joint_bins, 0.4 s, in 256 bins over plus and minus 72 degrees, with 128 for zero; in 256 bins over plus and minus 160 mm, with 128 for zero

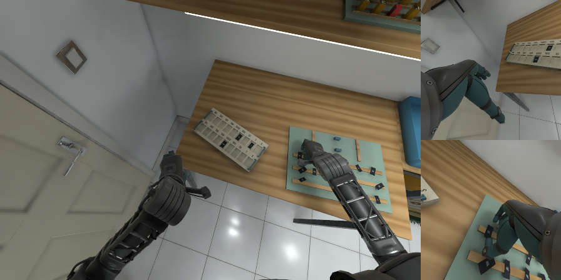R joints -38 32 18 122 11 -59 44, 344 -470 24, 1 0 -100, 84 -55 0, 29, tips 16 16 107, 16 77 108, 6 44 74, -10 40 66. L joints 15 20 -51 136 -6 -107 52, 368 48 179, 0 0 -100, -100 0 0, 96, tips 15 12 123, 21 -106 124, 4 -106 125, -13 -107 122. Torso joints 555. Base. Head -15 66. Camera 217 -16 756, 39 -11 -92, -27 -96 0

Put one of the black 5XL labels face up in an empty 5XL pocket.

129 127 127 125 127 130 128 76 128 128 128 128 128 128 128 128 128 128 128 128 128 128 128 128 128 128 128 255 128 128 128 128 128 128 128 128 128 128 128 128 128 128 128 128 128 128
